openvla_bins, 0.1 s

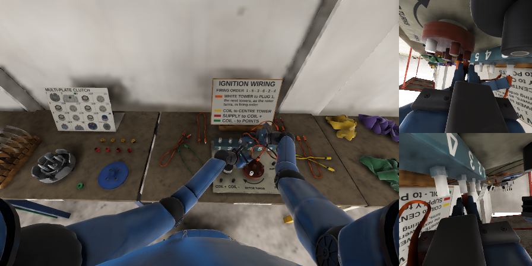R 267 26 914, -82 -2 57, -41 72 -56, 13. L 275 139 847, 76 11 64, -37 -74 57, 13. Base. Head 0 52. Camera 851, 0 -62 -79

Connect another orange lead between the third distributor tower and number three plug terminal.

128 130 130 128 128 128 1 128 130 130 128 128 128 1 128 128 128 128 128
